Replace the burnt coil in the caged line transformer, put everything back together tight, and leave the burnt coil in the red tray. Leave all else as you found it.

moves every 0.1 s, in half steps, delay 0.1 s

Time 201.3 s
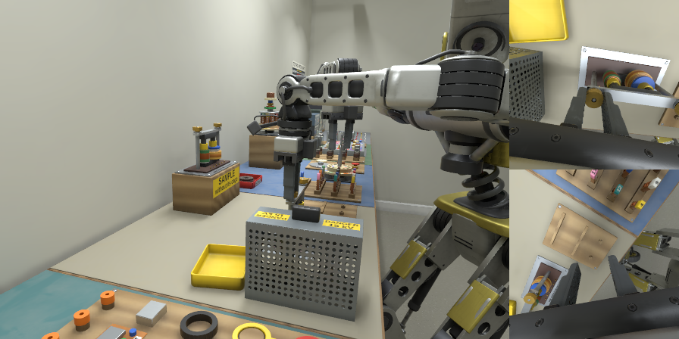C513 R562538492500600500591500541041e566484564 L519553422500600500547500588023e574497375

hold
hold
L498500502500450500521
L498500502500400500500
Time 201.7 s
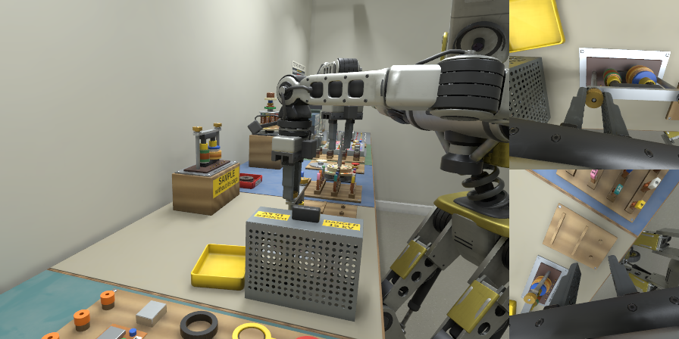C513 R562538492500600500591500541041e566484564 L519553422500600500535500594041e573497375

L500500500500384500500e500492502
L500500498500384500500
L500500498500382500500
L500500500500382500500e502490500
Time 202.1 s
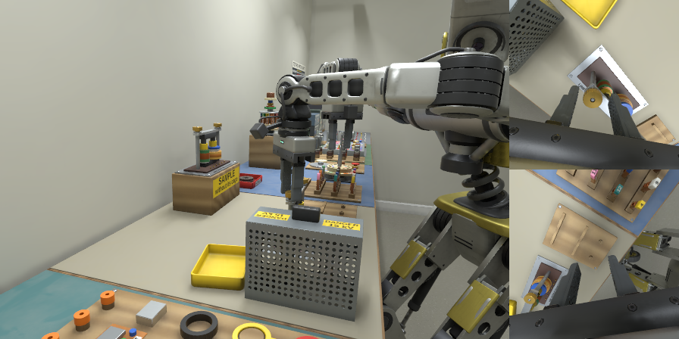C513 R562538492500600500591500541041e566484564 L519554422500600500440500580044e574496375

L500500500500382500500
L500500500500382500500
L500500500500382500500e502490502
L500500500500384500500
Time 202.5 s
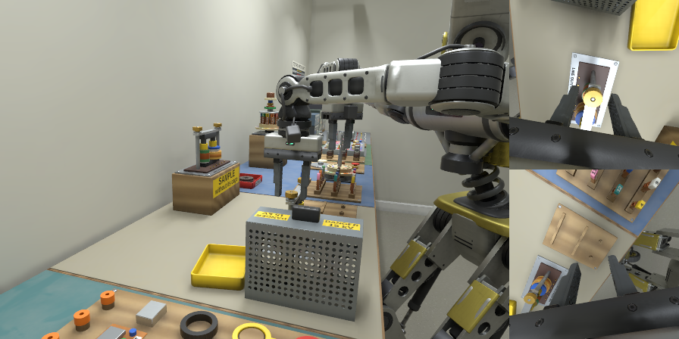C513 R562538492500600500591500541041e566484564 L519553422500600500400500503044e574494375

L500498500500384500500e502488502
L500500500500382500500
L500500500500382500500e502488502
L500500500500382500500
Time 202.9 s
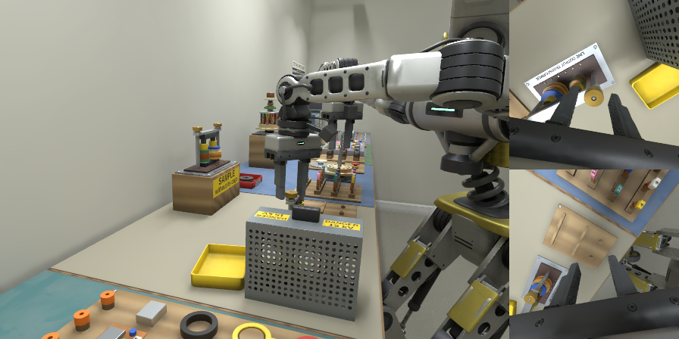C513 R562538492500600500591500541041e566484564 L519553422500600500427500431044e574491376

L500500500500382500500e501488504
L500500500500382500500
L500500500500384500500e501488504
L500500500500384500500
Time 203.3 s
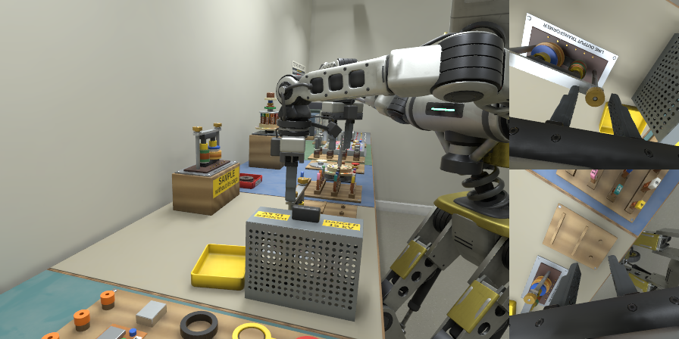C513 R562538492500600500591500541041e566484564 L519553422500600500508500400044e574489377

L500500500502382500500e504484503
L500500500502382500500
L502500500500382500500
L500500500500382500500e503482509
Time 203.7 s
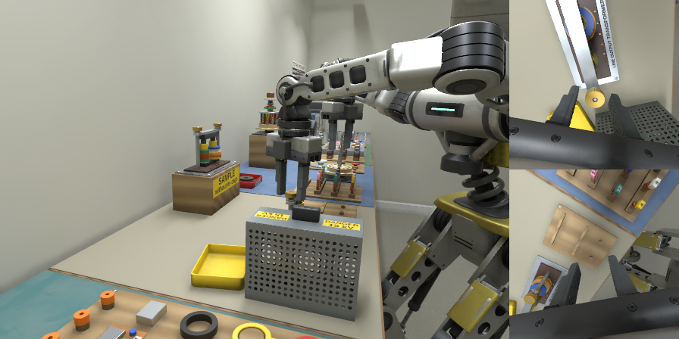C513 R562538492500600500591500541041e566484564 L519553422500600500583500445044e575486378

L500500500500384500500
L500498500500400500460
L500500500500482500460
L500502500500570500460e499508496
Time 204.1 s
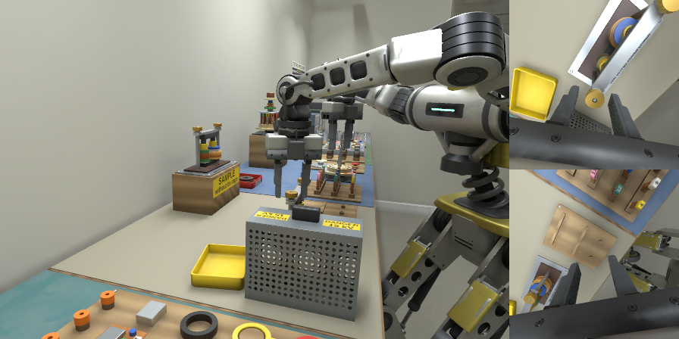C513 R562537492500600500591500541041e566484564 L520553422500600500600500490025e575484379

L498502500500610500490
L498502500500618500490
L498502500500620500490e497514495
L496502499500620500500
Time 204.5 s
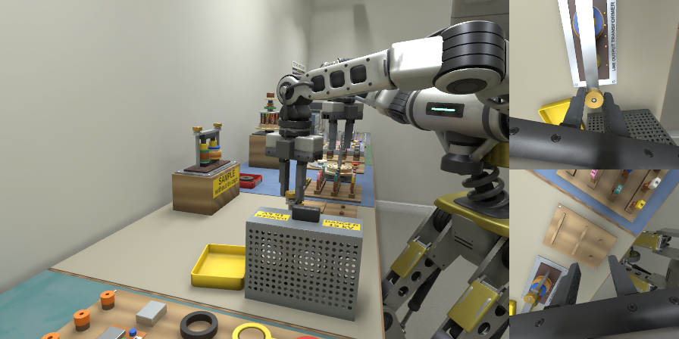C513 R562537492500600500591500541041e566484564 L520553422500600500555500417025e575487377

L496502499500620500500
L496502501500618500500e498512498
L496502501500618500500
L496502501500620500500
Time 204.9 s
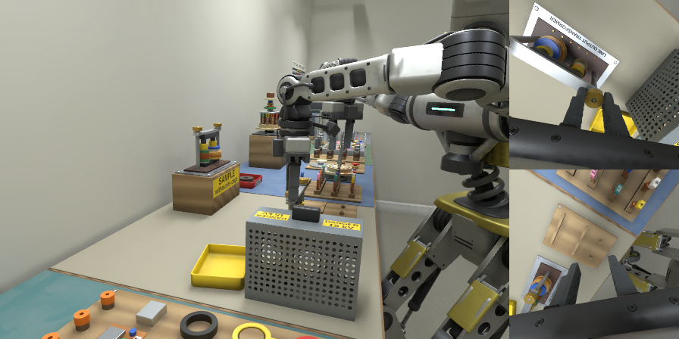C513 R562538492500600500591500541041e566484564 L520553422500600500469500405025e574490376

L496502501500620500500e498512498
L496502501502618500500
L495502503502618500500e498510500
L495502503502620500500
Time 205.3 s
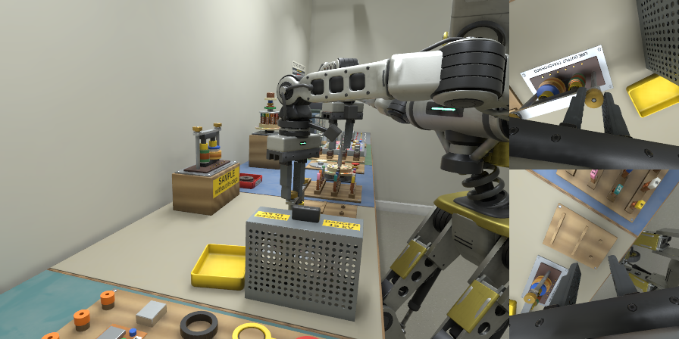C513 R562538492500600500591500541041e566484564 L520553422500600499411500454025e574492376

L497502504502620500500
L497502504502618500500e498506500
L497502504502618500500
L497502504500620500500
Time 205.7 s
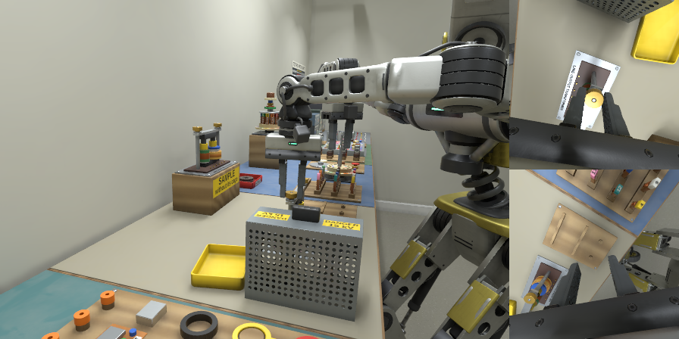C513 R562537492500600500591500541041e566484564 L520553422500600500409500541025e574494375

L497502504500620500500e498508502
L499502504500620500500
L499502504500620500500
L500502502500620500500e498510500
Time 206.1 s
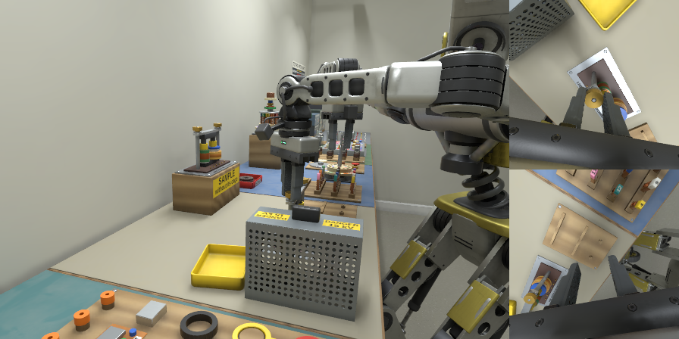C513 R562538492500600500591500541041e566484564 L519553422500600500487500599025e574496375

L500502502500618500500
L500502502500610500500e498504502
L500502502500568500500
L500502502500524500500
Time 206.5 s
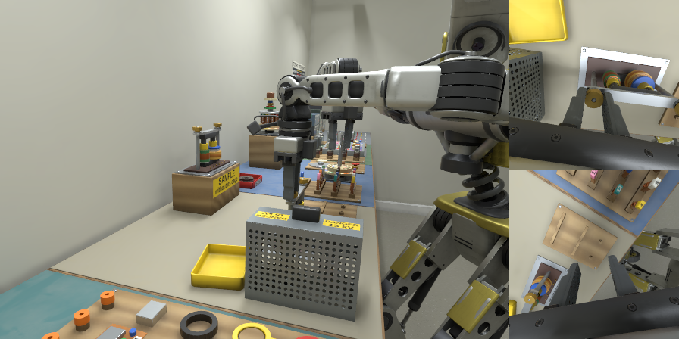C513 R562538492500600500591500541041e566484564 L519554422500600500549500587025e574497375

hold
hold
L500502500500450500519
L500502500500400500500
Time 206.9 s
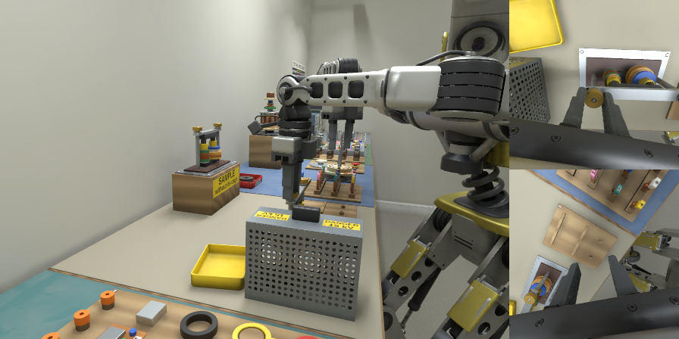C513 R562538492500600500591500541041e566484564 L519554422500600500536500593030e574497375

L500500500500382500500e500494502
L500498500500382500500
L500498500500382500500e499488504
L500500500500382500500
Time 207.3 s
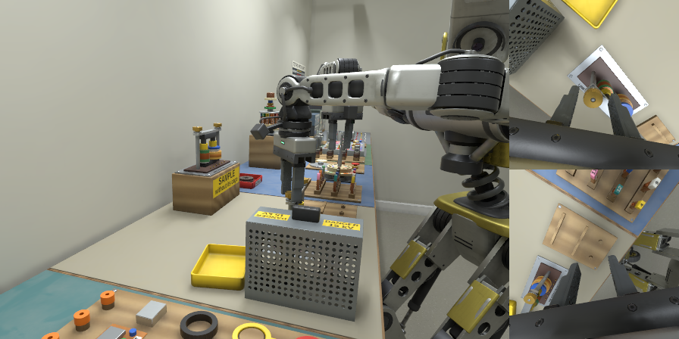C513 R562538492500600500591500541041e566484564 L519554422500600500440500580044e574496375

L498500500500382500500e499490504
L500500500500384500500
L500500500500384500500e502488502
L500500500500382500500
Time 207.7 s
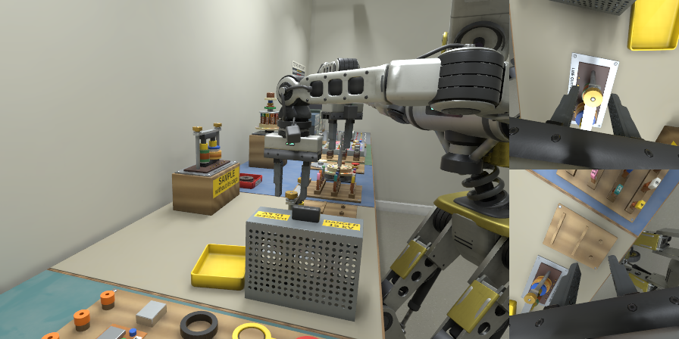C513 R562538492500600500591500541041e566484564 L519554423500600500401500514044e574494375

L500500500500382500500
L500500500500382500500e502490502
L500500500500382500500
L500500500500382500500e502490502
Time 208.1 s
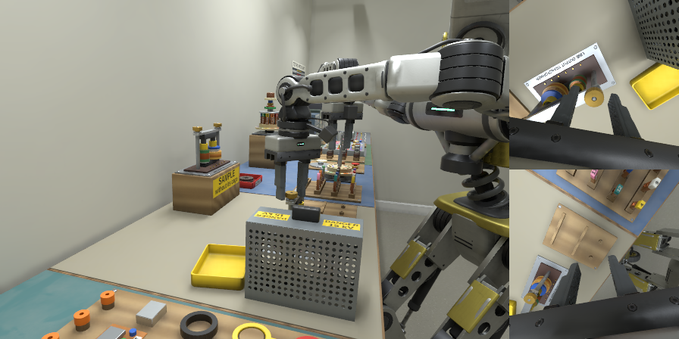C513 R562538492500600500591500541041e566484564 L519554423500600500436500423044e574492376

L500500498502382500500
L500500498500384500500e501486504
L500500500500384500500
L500500502500382500500e503484505
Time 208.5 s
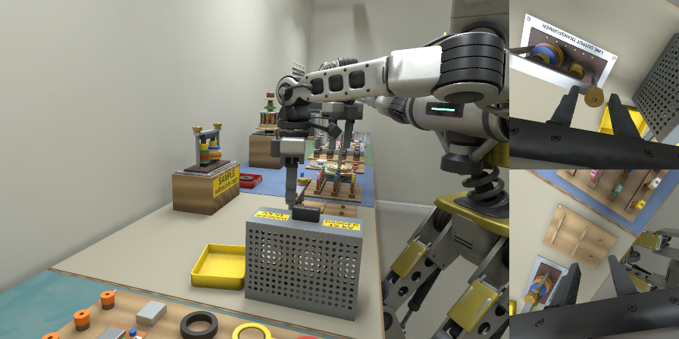C513 R562538492500600500591500541041e566484564 L519554422500600500520500402044e574489377

L500500500500382500500
L500498500500382500500
L500500500500382500500e503486505
L500502500500384500500
